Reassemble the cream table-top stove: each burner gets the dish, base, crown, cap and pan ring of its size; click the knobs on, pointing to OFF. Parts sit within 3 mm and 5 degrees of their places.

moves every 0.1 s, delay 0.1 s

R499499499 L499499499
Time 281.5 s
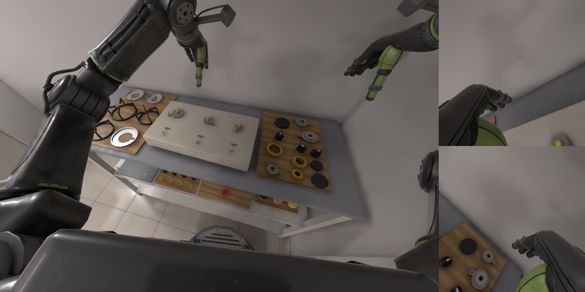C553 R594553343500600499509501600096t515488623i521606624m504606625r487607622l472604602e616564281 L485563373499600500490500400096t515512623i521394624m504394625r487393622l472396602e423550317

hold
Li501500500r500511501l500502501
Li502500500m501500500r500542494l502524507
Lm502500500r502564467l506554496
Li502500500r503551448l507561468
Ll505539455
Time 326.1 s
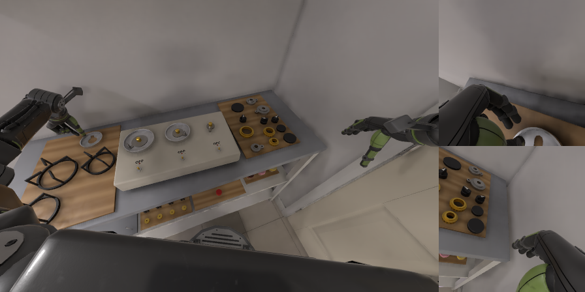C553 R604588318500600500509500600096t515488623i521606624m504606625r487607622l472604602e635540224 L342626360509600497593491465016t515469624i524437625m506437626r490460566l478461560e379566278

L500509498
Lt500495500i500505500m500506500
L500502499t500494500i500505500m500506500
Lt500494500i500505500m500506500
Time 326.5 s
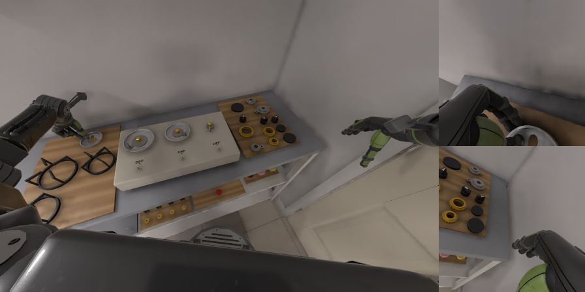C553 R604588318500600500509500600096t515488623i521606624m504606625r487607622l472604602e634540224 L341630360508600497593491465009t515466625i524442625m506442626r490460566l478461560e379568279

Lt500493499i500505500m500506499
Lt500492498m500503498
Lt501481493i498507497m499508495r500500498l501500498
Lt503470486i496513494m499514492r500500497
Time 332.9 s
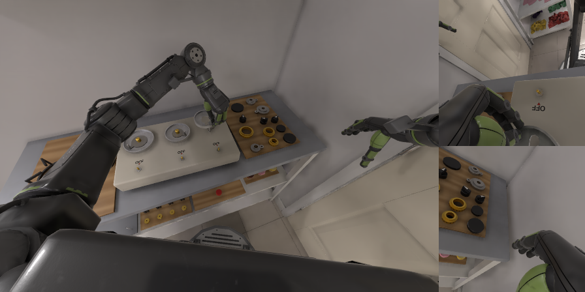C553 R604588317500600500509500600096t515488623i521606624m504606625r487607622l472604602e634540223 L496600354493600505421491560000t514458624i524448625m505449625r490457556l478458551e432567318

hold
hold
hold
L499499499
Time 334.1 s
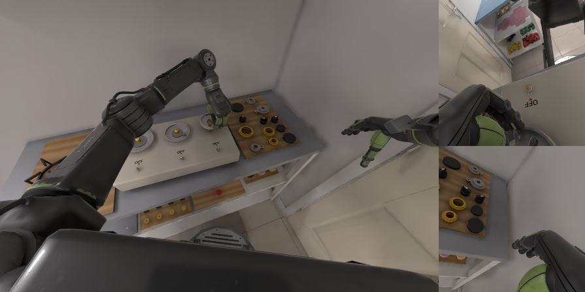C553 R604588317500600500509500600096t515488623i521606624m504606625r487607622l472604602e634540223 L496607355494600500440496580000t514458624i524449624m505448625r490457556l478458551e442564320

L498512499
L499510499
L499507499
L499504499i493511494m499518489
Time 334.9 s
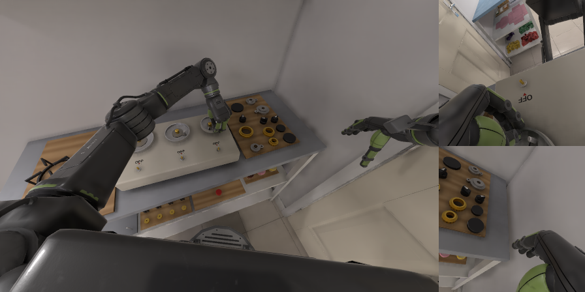C553 R604588318500600500509500600096t515488623i521606624m504606625r487607622l472604602e634540224 L496612356494600500440496580000t514458624i526450624m506447625r490457556l478458551e443566320

L499482499
L499475498t504467482e497485502
L499478497502496500500e490484502
L499485497503492500500e486492500
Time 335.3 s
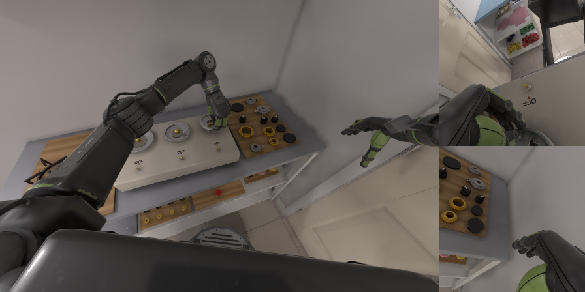C553 R604588317500600500509500600096t515488623i521606624m504606625r487607622l472604602e634540223 L496606355494600500440496580000t514459624i527451624m506448625r490457556l478458551e442563320

L498492496503489499500e481499498
L498496495504487499500
L499499496503489500500
L500499497502492500500
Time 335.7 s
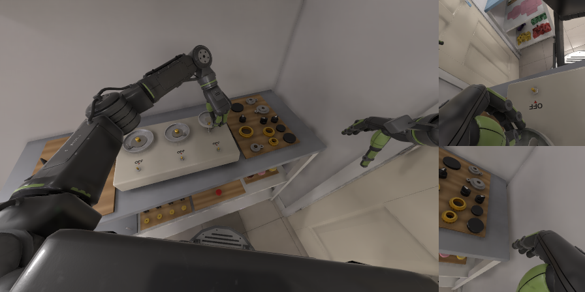C553 R604588317500600500509500600096t515488623i521606624m504606625r487607622l472604602e634540223 L496603354494600504429493570000t514459624i527451624m506448625r490457556l478458551e434561319

L500499498501495500500t505467482i492513493m498518488
hold
hold
L506499503
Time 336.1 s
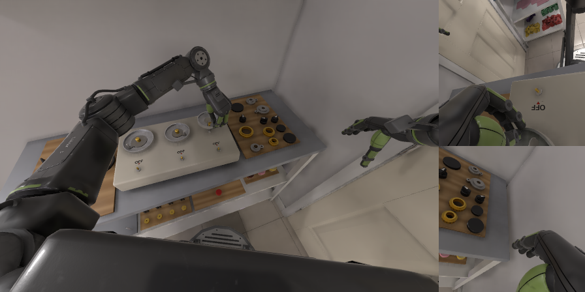C553 R604588317500600500509500600096t515488623i521606624m504606625r487607622l472604602e634540223 L497603354493600505423491564000t514459624i527451624m506448625r490457556l478458551e431562319

L515499509
L529499516
L538500521
L533500518t506467482i492514493
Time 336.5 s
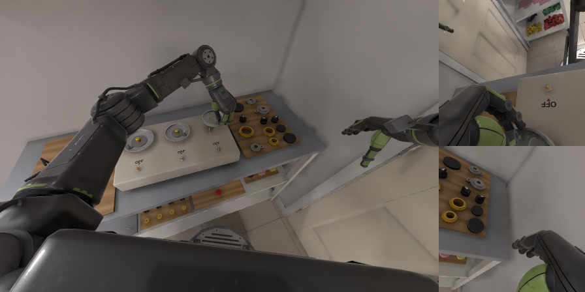C553 R604588317500600500509500600096t515488623i521606624m504606625r487607622l472604602e634540223 L504603358493600505423492564000t515459624i527451624m507448625r490457556l478458551e441561320

L521499511
L509498505
hold
hold
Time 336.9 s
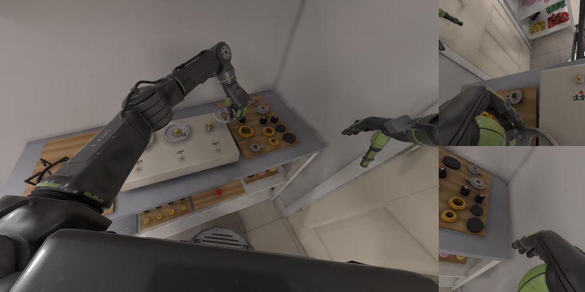C553 R604588317500600500509500600096t515488623i521606624m504606625r487607622l472604602e633540223 L514603364493600505423492564000t515459624i525449625m506448625r490457556l478458551e457557320

hold
L499494499501501500500
L497489498
L488484493500504500500
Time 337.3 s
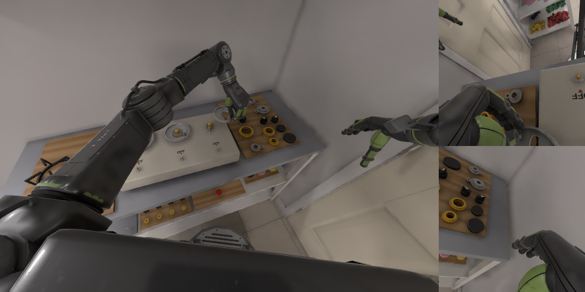C553 R604588317500600500509500600096t515488623i521606624m504606625r487607622l472604602e634540223 L514602364493600506424491564000t515459624i524449625m506448625r490457556l478458551e458556320

L476483488500506500500
L465488484500508500500e461502502
L458496480500509500500e455506500
L461505482500509500500e461509497
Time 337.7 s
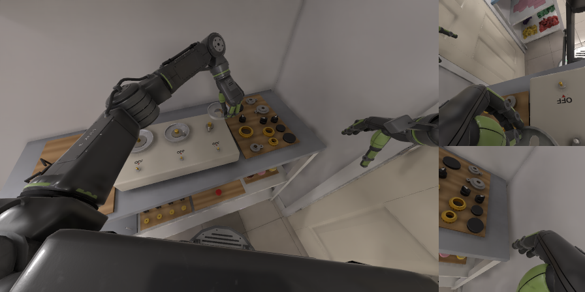C553 R604588317500600500509500600096t515488623i521606624m504606625r487607622l472604602e634540223 L505596360494600507429491570000t515459624i524449625m506448625r490457556l478458551e446556321

L470511485499508500500
L483514491499505500500
L493511496
L498506498500501500500
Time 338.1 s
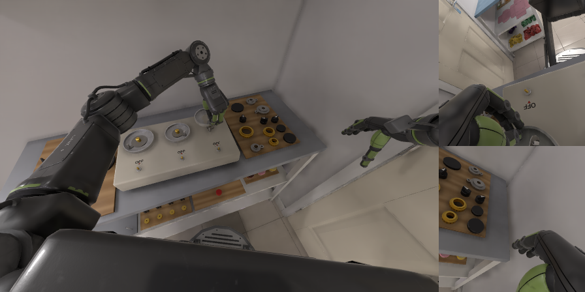C553 R604588317500600500509500600096t515488623i521606624m504606625r487607622l472604602e634539223 L493601354495600507437491577000t515459624i524449625m506448625r490457556l478458551e433561319

hold
hold
hold
hold
L507504503497500500500
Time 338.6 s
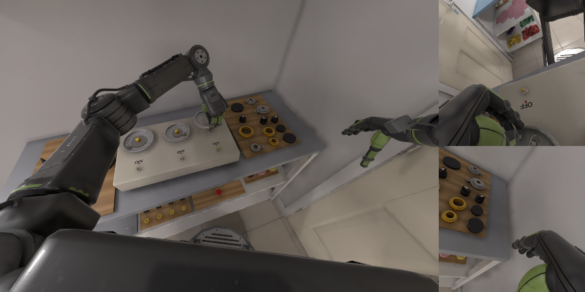C553 R604588317500600500509500600096t515488623i521606624m504606625r487607622l472604602e634539223 L492603354495600507438491578000t515459624i524449625m506448625r490457556l478458551e432562319

L514510506494499500500
L512513504
L503514501
L498514499
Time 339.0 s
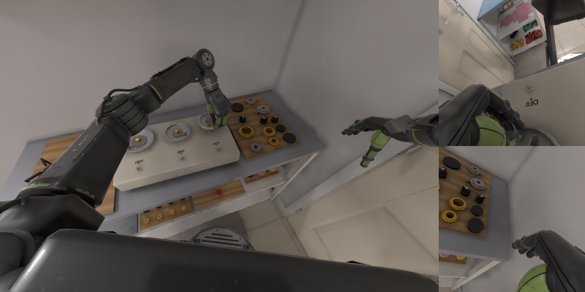C553 R604588317500600500509500600096t515488623i521606624m504606625r487607622l472604602e634540223 L497606356495600501437496578000t515459624i524449625m506448625r490457556l478458551e440563320

L497512498
L498510499
L499508499
L500504499
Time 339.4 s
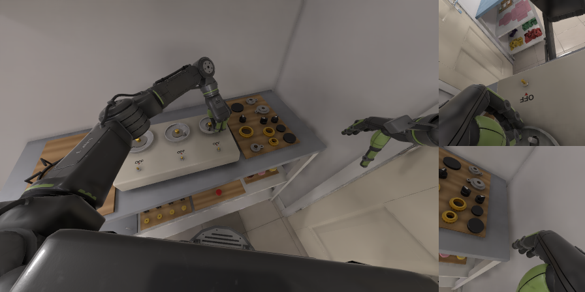C553 R604588317500600500509500600096t515488623i521606624m504606625r487607622l472604602e634540223 L496612356495600502437495578000t515459624i524449625m506448625r490457556l478458551e440566320

hold
hold
Lt504474487i496512494m499513492
L499499499t501491497i498504499m500505498
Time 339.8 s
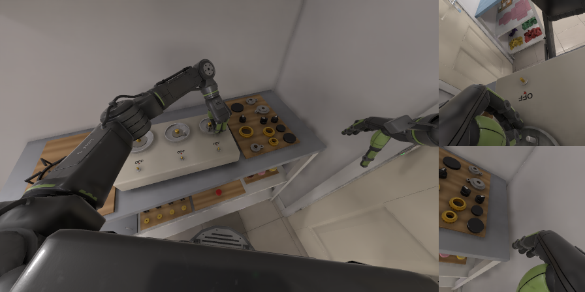C553 R604588317500600500509500600096t515488623i521606624m504606625r487607622l472604602e634540223 L496613356495600502437495578000t515459624i524449625m506449624r490457556l478458551e440566320

Lt500501500i500499500m501499500
Lt501503500i501497500m502497500
Lt500505500i501494500m501495500
Lt500507500i501492500m500492500r500502504l501502502
